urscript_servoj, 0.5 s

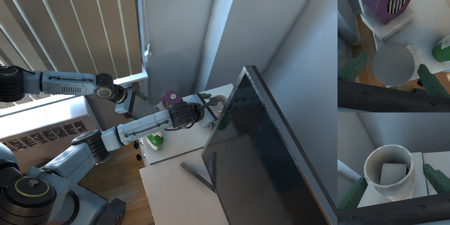R joints 37 -12 48 90 -20 -53 162, 572 -497 144, 67 -45 -59, -56 -83 0, 110. L joints 56 -15 -83 40 68 -38 160, 489 -225 33, 21 -59 -78, -94 -34 0, 100. Torso joints 315. Camera 83 -503 1029, 40 16 -90, 44 -90 4
servoj([0.6375, -0.2098, 0.8347, 1.5654, -0.3543, -0.9319, 2.8324]) # right
rq_move(1) # right
servoj([0.9710, -0.2662, -1.4418, 0.7048, 1.1898, -0.6604, 2.7963]) # left
rq_move(24) # left
set_torso([0.315])

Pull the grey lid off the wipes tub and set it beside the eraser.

servoj([0.7074, -0.2732, 0.7713, 1.8511, -0.4335, -1.2236, 2.7773]) # right
servoj([0.9238, -0.0603, -1.1872, 1.2258, 0.9162, -1.0105, 2.9985]) # left
